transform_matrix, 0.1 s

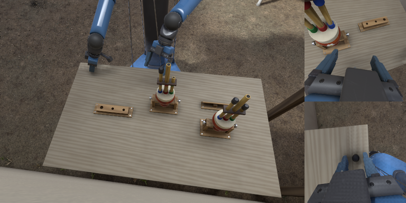R 309 -336 24, 3 -37 -93, -99 -10 0, 43. L 390 54 172, 56 -27 -78, -46 -89 -2, 94. Base. Camera 911 112 881, -43 -7 -90, -12 99 -2
right matrix: 0.096 -0.995 0.034 0.309 -0.923 -0.102 -0.372 -0.336 0.374 0.005 -0.928 0.024; gripper: 0.043
left matrix: 0.693 -0.456 0.559 0.390 -0.367 -0.890 -0.272 0.054 0.621 -0.016 -0.783 0.172; gripper: 0.094
base: 0.000 0.000 0.000

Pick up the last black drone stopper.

right matrix: 0.096 -0.995 0.035 0.308 -0.923 -0.102 -0.371 -0.336 0.373 0.004 -0.928 0.020
left matrix: 0.692 -0.456 0.559 0.390 -0.367 -0.890 -0.272 0.055 0.622 -0.016 -0.783 0.173
